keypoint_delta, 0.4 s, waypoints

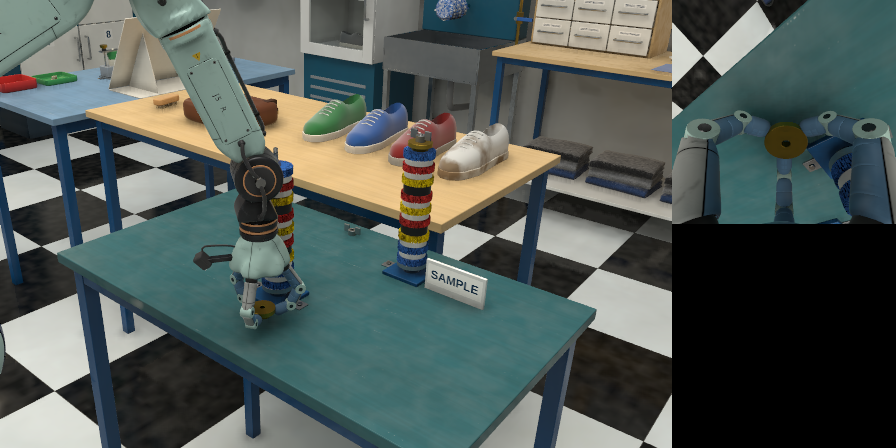R -110 596 949, 1 100 0, 25 0 97, 37, tips 0 -25 132, 23 14 132, -23 14 132. Base. Camera 612, 1 41 91, 100 -2 0

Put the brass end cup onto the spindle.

R545363484507499512492500485t500506497i493496496m507496496 B500500500
